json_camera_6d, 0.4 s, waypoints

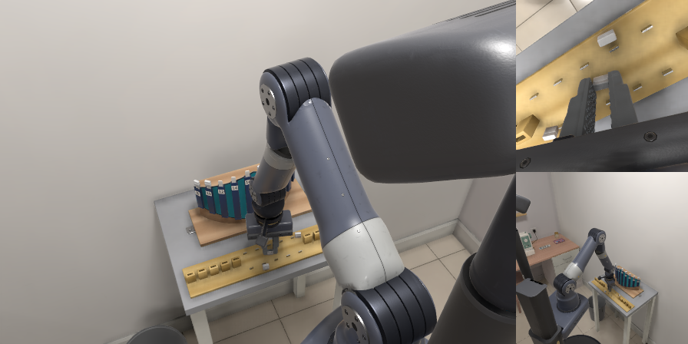R 31 200 1163, 4 73 68, -99 10 -4, 16. Base. Camera 976, -4 -73 -68
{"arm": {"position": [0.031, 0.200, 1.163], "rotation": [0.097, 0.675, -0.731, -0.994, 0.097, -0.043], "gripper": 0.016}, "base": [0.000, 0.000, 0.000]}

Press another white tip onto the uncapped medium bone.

{"arm": {"position": [-0.043, 0.067, 1.111], "rotation": [-0.026, 0.684, -0.729, -0.999, 0.014, 0.050], "gripper": 0.000}, "base": [0.000, 0.000, 0.000]}
